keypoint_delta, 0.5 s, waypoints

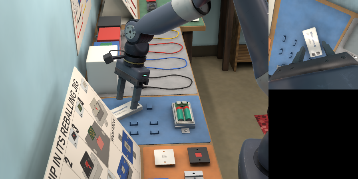R -48 655 1030, -21 97 -16, -62 0 78, 62. Camera 695, -2 51 86, 100 4 0

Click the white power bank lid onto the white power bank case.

R496524496497498498497498498
